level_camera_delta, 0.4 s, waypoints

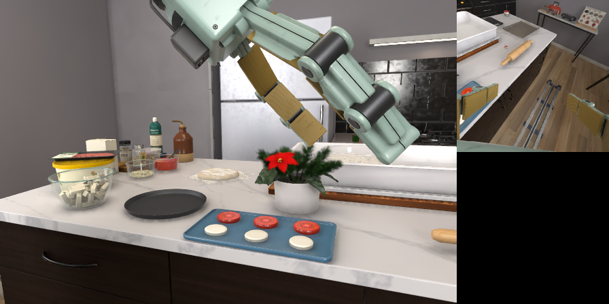R 127 49 327, 69 73 -2, 6 -8 -100, 176. Base. Camera 286, 0 17 99, 100 2 0

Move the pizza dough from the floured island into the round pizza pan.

R499499500500500500500 B500566500
